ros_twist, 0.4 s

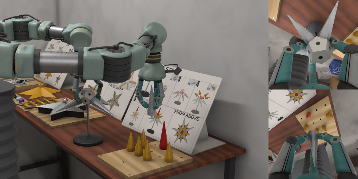R 587 -355 177, 0 -1 -100, -92 -38 0, 19, tips 0 -15 147, 16 10 146, -17 10 146. L 502 -74 159, 0 0 -100, 78 -63 0, 54, tips 0 56 146, 20 -13 146, -20 -13 146. Base. Camera -465 -1342 595, 68 69 -25, 72 -70 0

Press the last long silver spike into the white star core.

right_twist: {linear: {x: -0.050, y: 0.058, z: -0.017}, angular: {x: 0.27, y: -0.52, z: 0.33}}
right_gripper: {position: 0.003}
right_thumb: {thumb_x: 0.000, thumb_y: 0.018, thumb_z: -0.012}
right_index: {index_x: -0.022, index_y: -0.015, index_z: -0.022}
right_middle: {middle_x: 0.025, middle_y: -0.016, middle_z: -0.025}
left_twist: {linear: {x: -0.001, y: 0.001, z: -0.011}, angular: {x: 0.01, y: 0.01, z: 0.00}}
left_gripper: {position: 0.055}
left_thumb: {thumb_x: 0.000, thumb_y: 0.054, thumb_z: 0.002}
left_index: {index_x: 0.054, index_y: -0.038, index_z: 0.029}
left_middle: {middle_x: -0.055, middle_y: -0.038, middle_z: 0.029}
cmd_vel: {linear: {x: 0.000, y: 0.000}, angular: {z: 0.000}}
